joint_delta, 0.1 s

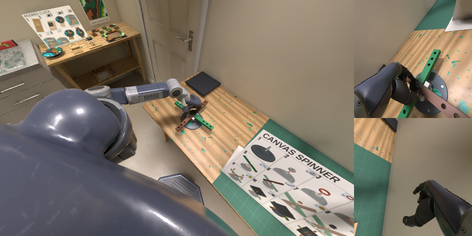R joints 64 81 -50 54 80 -79 -68, 585 -539 332, 27 -30 -92, 75 66 0, 47, tips 15 5 124, 14 89 125, 6 44 74, -10 40 66, -21 39 59. L joints 65 65 -100 96 67 -46 -7, 493 192 90, 0 0 -100, -76 65 0, 17, tips 16 -25 124, 16 -69 125, 7 -44 64, -9 -41 57, -21 -41 52. Torso joints 629. Base. Head 34 57. Camera 92 38 676, 44 30 -84, 56 -83 0

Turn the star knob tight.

R500500500501500500501501t500500500i500499500m500500500r500500500l500500499 L468518525419711458184485t500487497i502517496m500499499r499499499l500500499 B500500500
